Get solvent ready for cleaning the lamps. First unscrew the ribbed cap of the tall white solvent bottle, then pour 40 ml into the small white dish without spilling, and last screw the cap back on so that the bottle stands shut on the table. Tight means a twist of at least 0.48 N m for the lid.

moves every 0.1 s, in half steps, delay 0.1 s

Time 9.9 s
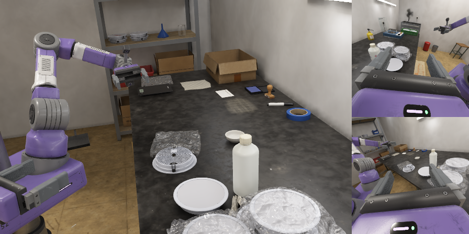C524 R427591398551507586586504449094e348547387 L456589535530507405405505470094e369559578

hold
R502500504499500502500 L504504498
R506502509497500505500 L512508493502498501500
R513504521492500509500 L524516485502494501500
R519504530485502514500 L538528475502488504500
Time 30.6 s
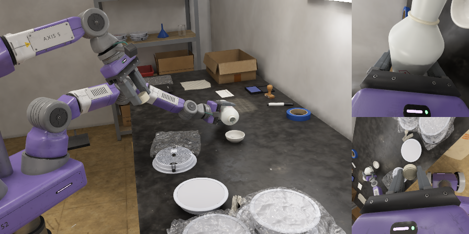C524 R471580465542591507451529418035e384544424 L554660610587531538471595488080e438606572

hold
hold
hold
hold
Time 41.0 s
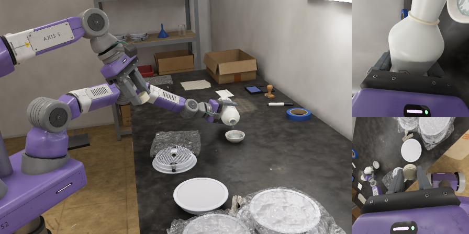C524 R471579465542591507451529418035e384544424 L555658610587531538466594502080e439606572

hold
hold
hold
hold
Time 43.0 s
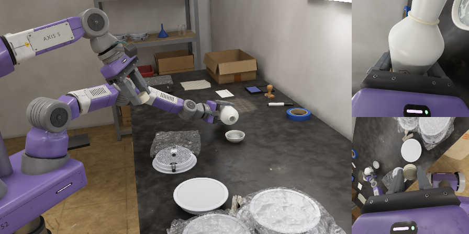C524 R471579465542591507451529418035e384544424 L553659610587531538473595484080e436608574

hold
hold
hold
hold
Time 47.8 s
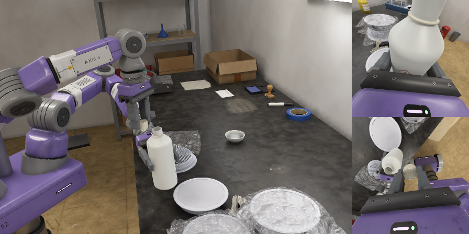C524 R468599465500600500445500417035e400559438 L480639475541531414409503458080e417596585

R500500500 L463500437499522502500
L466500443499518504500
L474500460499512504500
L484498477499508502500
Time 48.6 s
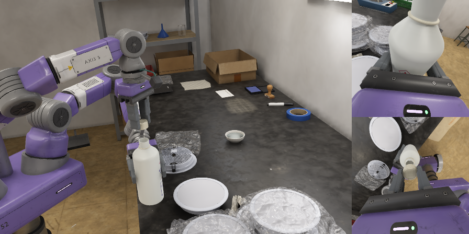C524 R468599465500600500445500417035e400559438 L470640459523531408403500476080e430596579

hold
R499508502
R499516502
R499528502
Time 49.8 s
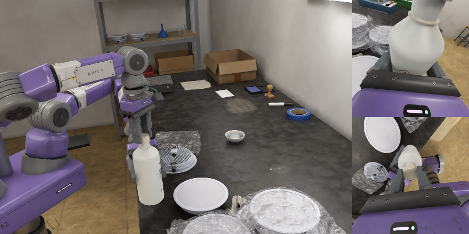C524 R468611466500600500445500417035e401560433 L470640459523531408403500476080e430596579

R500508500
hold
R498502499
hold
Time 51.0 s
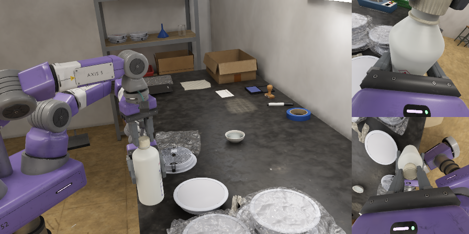C524 R468613466501600500409500459035e400559434 L470640458523531408403500476080e430596578

R498502499500606500500
R498502499499608502500
R497502501499608502500
R497502501499606502500
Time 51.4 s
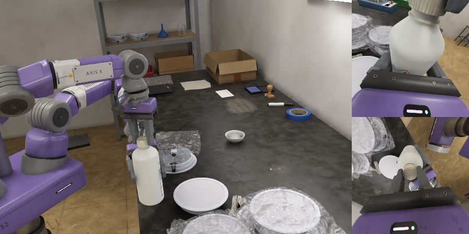C524 R468613466501600500407501537035e399557436 L469640458523531408403501476080e430596579

R497502498499606502500
R497502501499608502500
R497504501499608502500
R497504501500606500500
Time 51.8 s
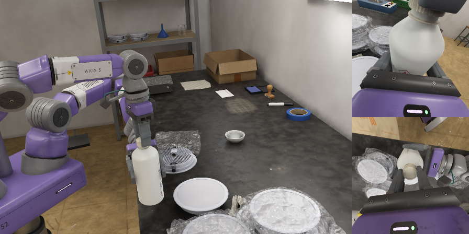C524 R468613465501600500463500593035e398555439 L469640458523530407403501476080e429597579

R496502499500606500500
R496502499501606503500
R496504502501606503500e499498512
R498504503499606502500
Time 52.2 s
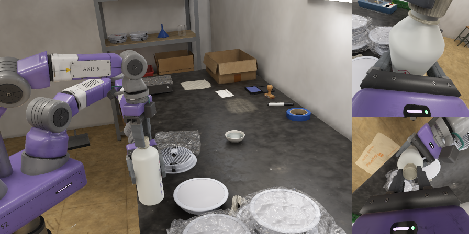C524 R468614465501600500542499591035e396554442 L469640459523530407403501476080e429597579

R496502502499608502500
R496502502499608502500
R496502502500604500500
R498502503500592500500
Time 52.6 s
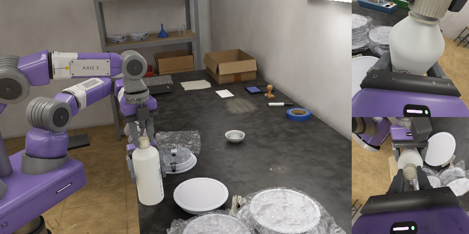C524 R468614465501600500595499531035e395553445 L469640459523530407403500476080e429597579

R498500503499580502500
R498500503499564502500
R498500503500550500500
R499500502502540501500
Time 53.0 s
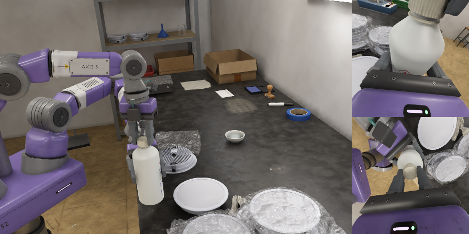C524 R468614465501600499596499472035e395552448 L470640459522530407403500477080e429597579

R499500502502532501500
R499500502499526502500
R498500503499524502500
R499500502500522500500
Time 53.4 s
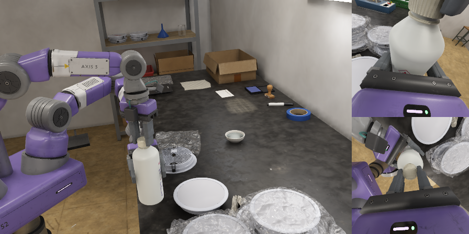C524 R468614465500600500587499451035e394552449 L469640459520530407402499478080e430596578

R499500502500520500500
hold
hold
R499500502500512500500
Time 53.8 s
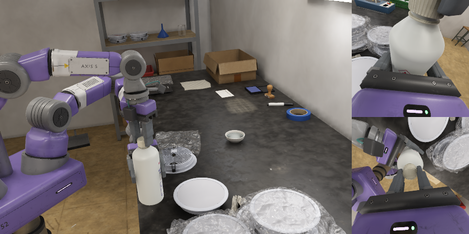C524 R468614465501600499582499443035e394552450 L469640459520530407402499479080e430596578

R499500502500520500500
R499500502500522500500
R501500503502522501500
R500500500500498500500 L500498500500500500500
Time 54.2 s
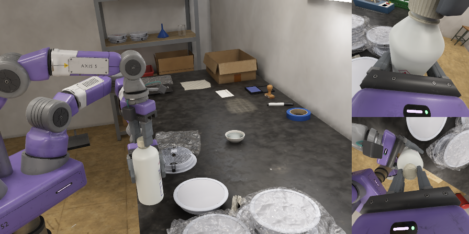C524 R468614465501600499578499437035e394551450 L469640459519530406402500480080e430595578

hold
hold
hold
L500500500
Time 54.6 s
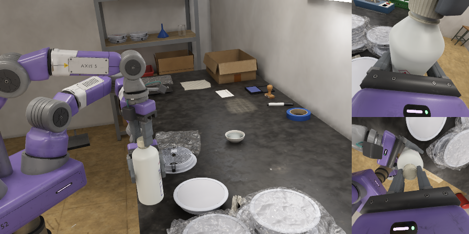C524 R468614465501600499578499437035e394551450 L469639459519530407402500480080e430595578

R500500500500500500500
R500500500500514500500
R499500502500530500500
R502502501500534500500 L502500501500496500500
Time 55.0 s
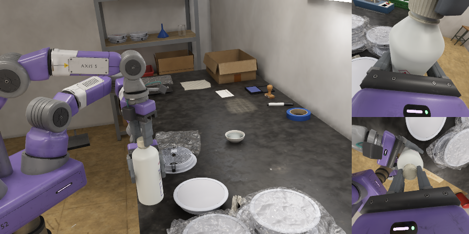C524 R468614465500600499576499435035e394551451 L469639459518530406402499481080e430595578

R500500500500500500500 L500500500500500500500
hold
hold
hold
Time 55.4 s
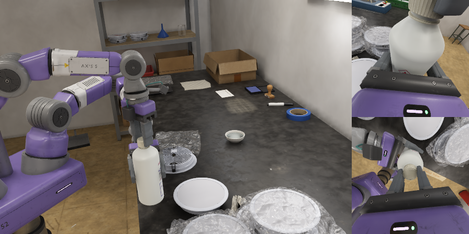C524 R468614466500600499573499432035e394551451 L469640459516530406401500483080e431594578

hold
R500500500500502500500
R500500500500524500500 L500498500500500500500
R500500500500550500500
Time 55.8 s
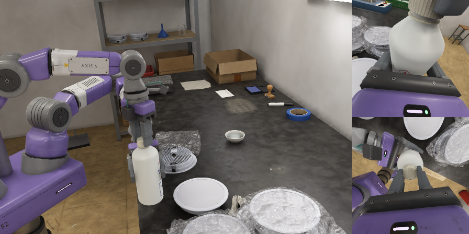C524 R468614466500600499573499431035e394551451 L469640459515530406401499484080e431594578

R503500499500566500500
R499500497500484500500 L502500501500494500500
hold
hold
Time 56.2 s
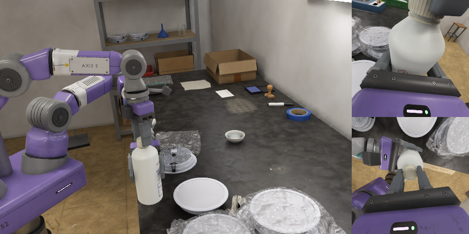C524 R468614466500600500563500423035e394552452 L469640458512530405401500488080e432592576

L497498501
hold
R501500498497498501500
R498500499498502499500
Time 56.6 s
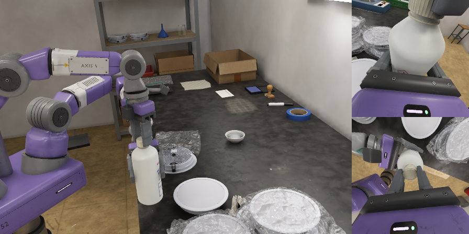C524 R468614466500600499567500426035e394551452 L468640458514530406401500485080e431594577

R498500499498508499500
R501498498500512500500
R501500498500512500500
R501500498498512499500
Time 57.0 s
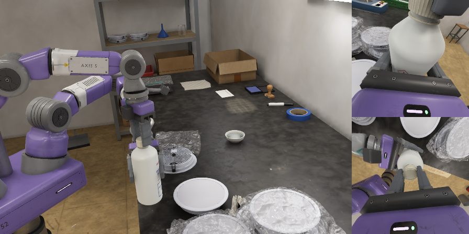C524 R467614466500600499564500423035e394552452 L468639458511529405401499488080e432593577

R500500500498512499500
hold
hold
R501500498500508500531
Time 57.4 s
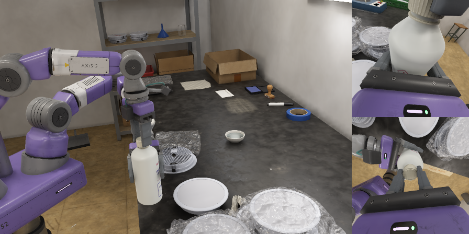C524 R467614466500600499562499421035e394552452 L468640458510529405401499489080e432592576

hold
hold
hold
hold
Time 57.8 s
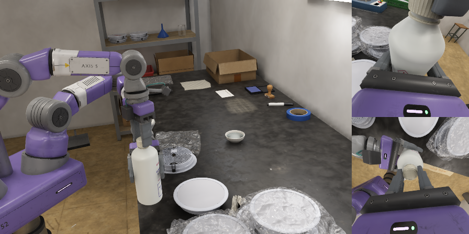C524 R467614465499600499560500420045e394552452 L468640458512530405401499488080e432593577

hold
R499494502498500499528
R499482502
R499464502501500496500
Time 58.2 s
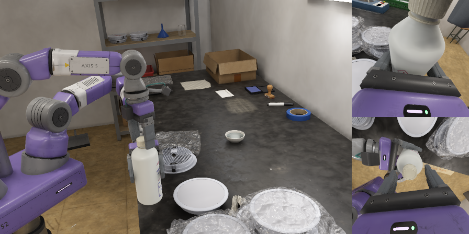C524 R467613466500600499559499419080e394552452 L468640458513529405401499486080e431593577

R502446501504500491500
R498438499503500485500 L504496501
R491442499504500476500 L512492503500498500500
R481450497505500472500 L529488507502494501500
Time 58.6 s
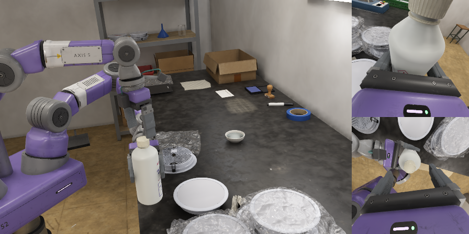C524 R467603466507600500559496419094e390547452 L469639459513529405401499486080e431593577

R468460493506500470500 L548480511502486501500
R464470493506500473500 L571472516502480501500
R461476493505500475500 L589468522503474499500
R466482494505500479500 L602470523503468499500
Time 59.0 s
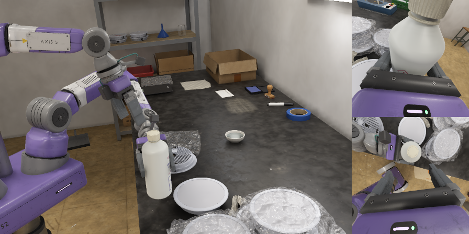C524 R462594465528596504557487419094e372533446 L479635461521531407403498477080e431589576

R475488495503500485500 L607476524502466501500
R485492497501500491500 L610484526502468501500
L611492529502468501500
L609498528502466501500
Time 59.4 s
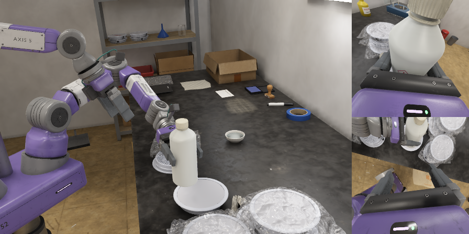C524 R456590464540591507555482419094e360527442 L502630466543532415411499455080e435586573

L609500528500466500500
L609500528501468498500
L610502531501468498500
L605510530498466499500
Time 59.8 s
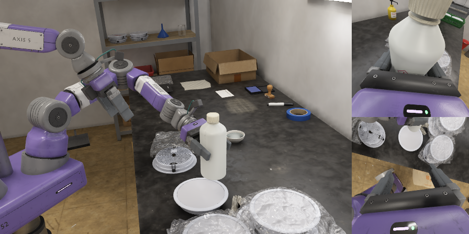C524 R456590464540591507555482419094e360527442 L527630472562533429425499434080e441589567

L599528528498466499500
L581552523499468497500
L552572516498472496500e516608480
L525578510497476498500e507602483
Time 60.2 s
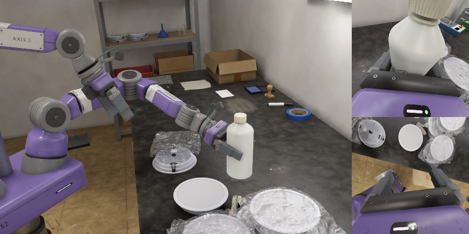C524 R456590464540591507555482419094e360527442 L548636478578532446443499418080e449601560

L509566504498484499500e503570485
L503552502500492500500e500544490
L502536501e500524493
L500526500e502514494
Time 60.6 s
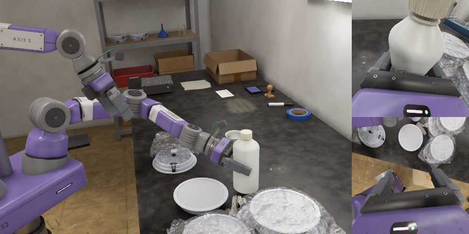C524 R456590464540591507555482419094e360527442 L552651480584530456454498411080e450618557

L500516500e499508497
L500508500e502500497
L500508500e501500498
R500502500 Le501502498
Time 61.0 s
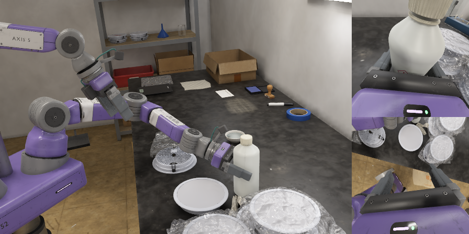C524 R456590464540591507555482419094e360527442 L552654480585530456454499411080e450619556

hold
hold
hold
hold
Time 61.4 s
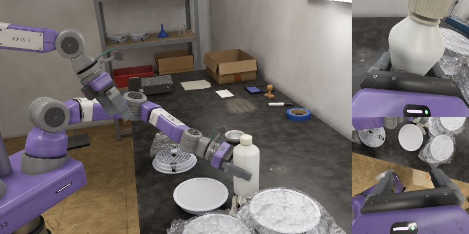C524 R455590464540591507555482419094e360527442 L552654480585530456454499411080e450619556

R503500499
hold
R503500499
hold
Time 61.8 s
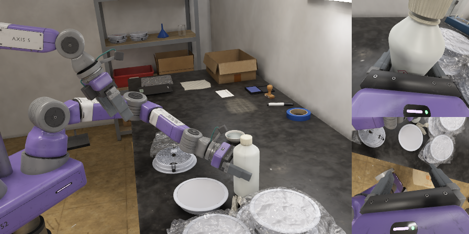C524 R456590464540591507555482419094e360527442 L552654480585530456454499411080e450619556

hold
L500500500500500500500
hold
hold
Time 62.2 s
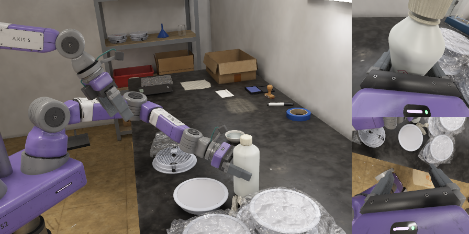C524 R456590463540591507555482419094e360527442 L552654480585530456454499411080e450619556

hold
hold
hold
hold
